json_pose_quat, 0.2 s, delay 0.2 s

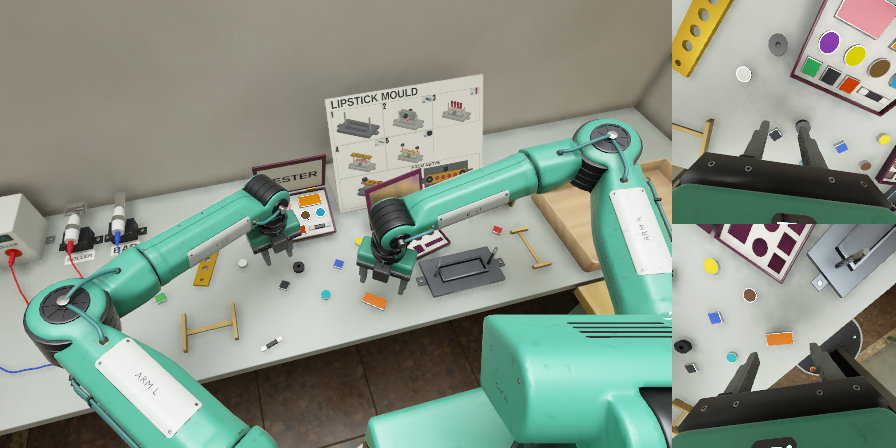R 465 13 90, -1 0 -100, -57 -82 0, 74. L 603 221 70, 1 0 -100, 22 -97 1, 43. Base. Camera 56 218 886, 59 -15 -80, -25 -97 0
{"right": {"position": [0.465, 0.013, 0.090], "rotation": [0.000, 0.955, -0.298, -0.004], "gripper": 0.074}, "left": {"position": [0.603, 0.221, 0.070], "rotation": [0.002, 0.994, 0.113, 0.004], "gripper": 0.043}, "base": [0.000, 0.000, 0.000]}

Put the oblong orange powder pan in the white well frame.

{"right": {"position": [0.466, 0.026, 0.041], "rotation": [0.000, 0.942, -0.336, -0.002]}, "left": {"position": [0.603, 0.323, 0.071], "rotation": [-0.002, 0.994, 0.113, 0.001]}}
